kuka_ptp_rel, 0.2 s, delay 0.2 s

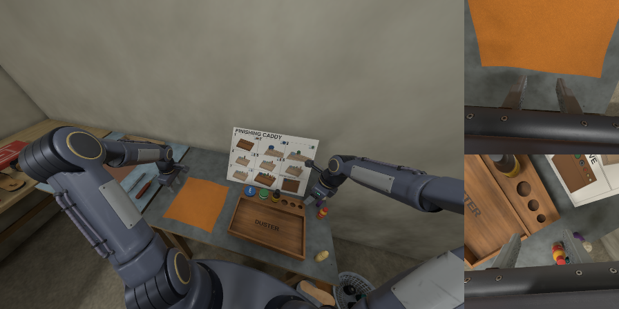R joints 9 29 14 100 -26 51 -43, 483 -204 136, 7 12 -99, 88 -48 0, 62. L joints 39 25 14 103 -32 49 -96, 405 414 82, 0 0 -100, -100 1 0, 43. Torso joints 502. Base. Camera 52 23 723, 70 20 -69, 27 -96 0

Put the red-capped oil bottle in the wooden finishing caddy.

R: PTP_REL {A1 1.18, A2 1.05, A3 -1.46, A4 -0.24, A5 -1.99, A6 -0.50, A7 -1.63}
R: GRIP(65.1)
